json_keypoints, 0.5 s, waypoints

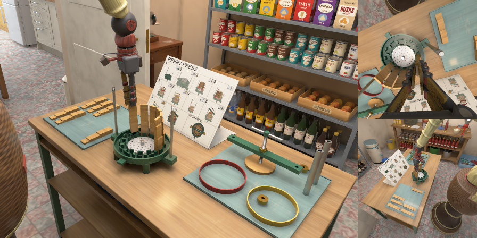R 568 181 211, 6 1 -100, -8 100 0, 7. Base. Camera 314 -773 678, 37 79 -48, 91 -40 4
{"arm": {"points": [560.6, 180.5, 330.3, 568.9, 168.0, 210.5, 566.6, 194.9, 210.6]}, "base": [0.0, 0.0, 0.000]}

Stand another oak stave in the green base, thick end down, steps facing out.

{"arm": {"points": [566.0, 179.9, 323.6, 574.1, 170.7, 203.8, 572.4, 190.8, 203.8]}}
